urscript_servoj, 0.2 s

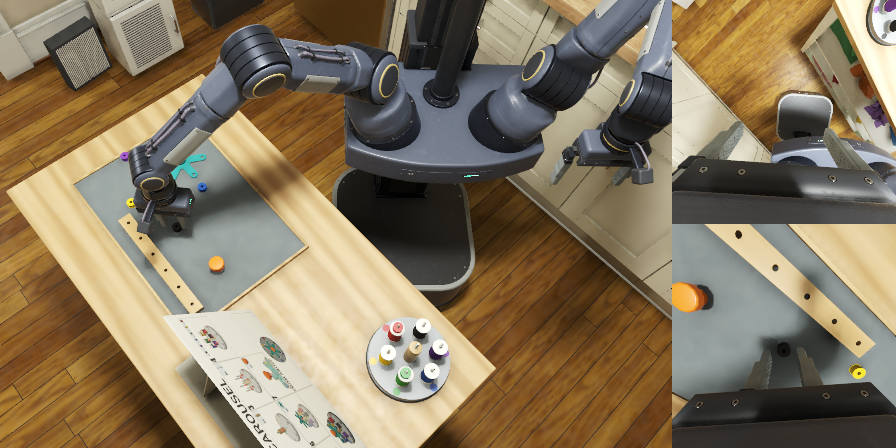R joints 34 38 -38 86 18 46 -68, 294 -616 44, -1 0 -100, -10 -100 0, 34. L joints -15 -4 2 114 -20 76 23, 319 204 294, 0 0 -100, 0 -100 0, 110. Torso joints 504. Base. Camera 874 -314 1185, -45 5 -89, 1 100 5
servoj([0.5979, 0.6579, -0.6636, 1.4996, 0.3148, 0.7961, -1.1800]) # right
rq_move(177) # right
servoj([-0.2604, -0.0697, 0.0385, 1.9946, -0.3415, 1.3348, 0.3976]) # left
rq_move(0) # left
set_torso([0.504])
set_base([0.000, 0.000, 0.0000])

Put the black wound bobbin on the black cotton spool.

servoj([0.6260, 0.6891, -0.6399, 1.4985, 0.3344, 0.7620, -1.1964]) # right
set_base([0.000, 0.000, 0.0003])
